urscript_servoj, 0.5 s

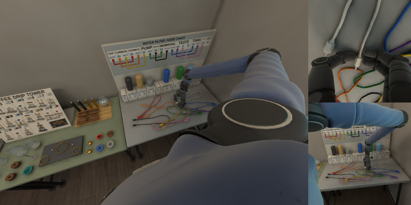R joints 61 77 -97 93 -52 -5 -75, 553 -656 4, 2 8 -100, -100 1 -2, 19, tips 0 -21 159, 15 20 160, -15 20 160. Torso joints 877. Base. Head -34 52. Camera 117 -53 906, 51 -35 -79, -57 -82 0
servoj([1.0583, 1.3395, -1.7013, 1.6316, -0.9055, -0.0799, -1.3116])
rq_move(224)
set_thumb([0.000, -0.021, 0.159])
set_index([0.015, 0.020, 0.160])
set_middle([-0.015, 0.020, 0.160])
set_torso([0.877])
set_base([0.000, 0.000, 0.0000])
set_head([-0.6011, 0.9014])

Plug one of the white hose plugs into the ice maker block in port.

servoj([1.0574, 1.3385, -1.7014, 1.6306, -0.9033, -0.0792, -1.3122])
rq_move(238)
set_index([0.015, 0.011, 0.160])
set_middle([-0.015, 0.014, 0.160])
set_base([0.000, 0.000, -0.0003])
